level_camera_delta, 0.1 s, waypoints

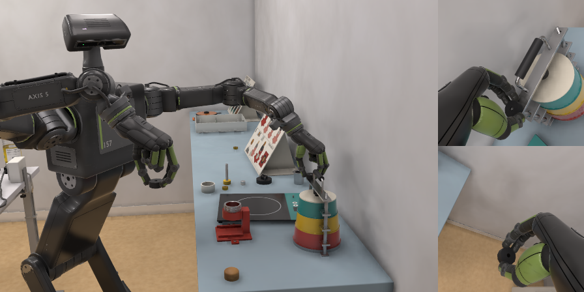R -138 314 922, 1 100 -1, 98 -1 -19, 21, tips 15 27 124, 24 63 126, 6 64 125, -11 43 56, -22 42 51. L 273 471 1398, 0 100 2, -88 -1 47, 21, tips 19 -30 124, 24 -65 124, 6 -67 125, -10 -40 61, -21 -39 55. Base. Camera 664, -1 26 97, 100 3 0

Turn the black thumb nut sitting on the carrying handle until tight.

R500501501500500500485t503525491i498488496m501488495r501499500l500500500 L501500501499459499504t500503500i500498500m500498500r500500502l500500501 B500500500
